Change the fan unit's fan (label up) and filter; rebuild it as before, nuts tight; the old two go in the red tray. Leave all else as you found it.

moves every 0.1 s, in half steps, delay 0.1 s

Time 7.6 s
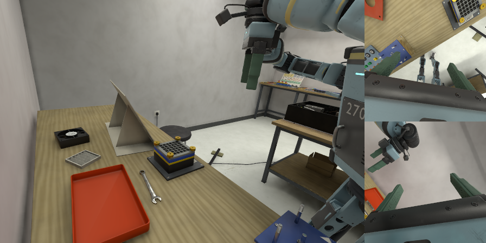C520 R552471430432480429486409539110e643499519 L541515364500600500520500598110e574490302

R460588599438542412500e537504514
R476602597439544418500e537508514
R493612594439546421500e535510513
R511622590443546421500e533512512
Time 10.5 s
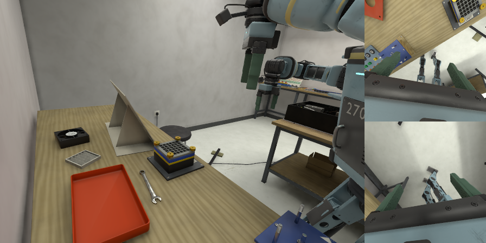C520 R613558485500600500589500546110e677507528 L541515364500600500520500598110e574490302

B510492511
B516487517
B521483522
B525480527
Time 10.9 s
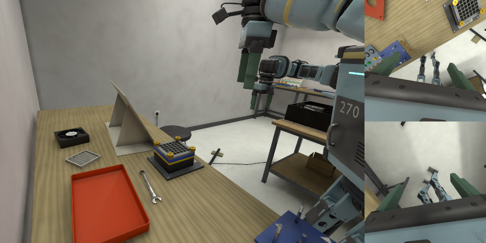C520 R603558488500600500586500551110e665507534 L537515364500600500515500599110e573490303

B529477532
B533474536
B537471539
B540469542
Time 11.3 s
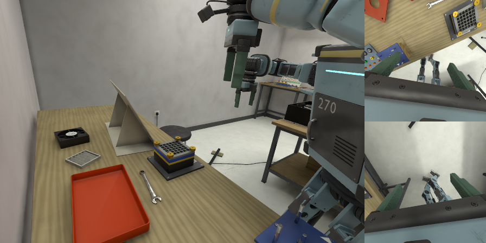C520 R584558493500600500581500558110e645507543 L529515364500600500506500600110e571490306

B542467545
B544466548
B546465549
B546465549
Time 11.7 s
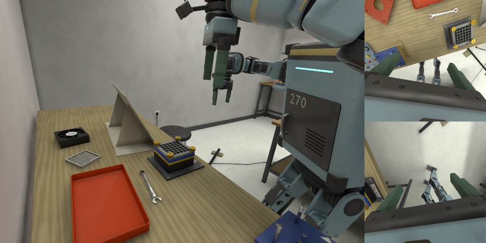C520 R553558497500600500572500569110e607507555 L517515362500600500492500600110e566490310

B546465550
B546465550
B545466548
B543467546
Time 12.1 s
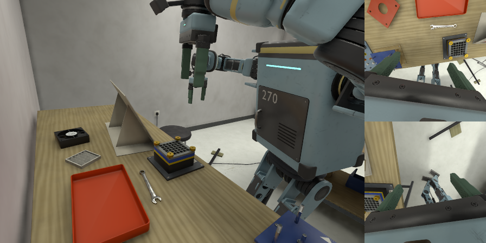C520 R519558497500600500561500579110e564507562 L504515357500600500477500597110e561490314

B541468544
B538470542
B535473538
B531475534
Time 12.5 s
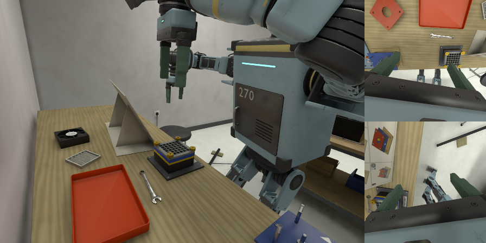C520 R487558492500600500549500587110e517507562 L492515352500600499463501593110e554490317

B528478530
B523482525
B518485519
B513489514
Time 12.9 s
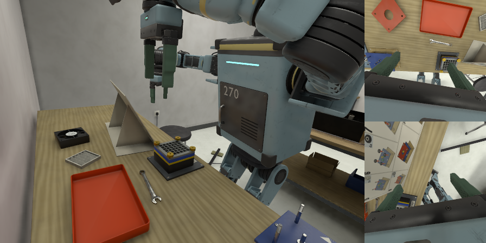C520 R471558487500600500542500591110e498507560 L487515348500600500457501590110e552490318

B508493509
hold
hold
hold
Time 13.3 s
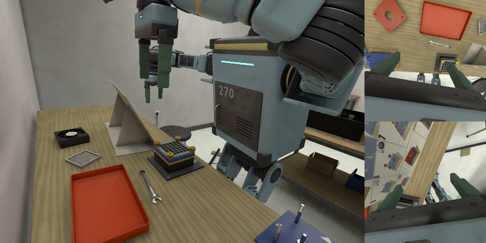C520 R466558486500600500540500591110e490507559 L485515347500600500455501589110e550490319

R504502488500502500460 L504506508500506500460
R506506475500504500460 L507518518500512500460e506498495
R511512454500508500460 L515536533500522500460e514492491
R518516431500512500460 L525548550500532500460e517488490
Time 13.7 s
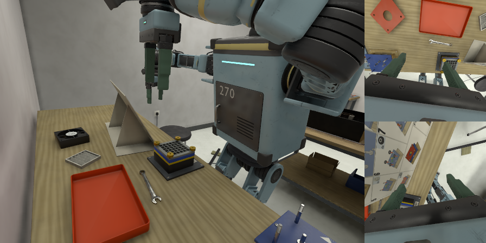C520 R468559482500600500543500590087e488508557 L487518350500600499460501592079e551490318

R525520412500514500460 L533558564500540500466e515490493
R528524401500516500471 L535568570500546500500e505504496
R527524398500518500500 L536570573500548500500e494522498
R527526398500518500500 L536574573501550498500e484534501
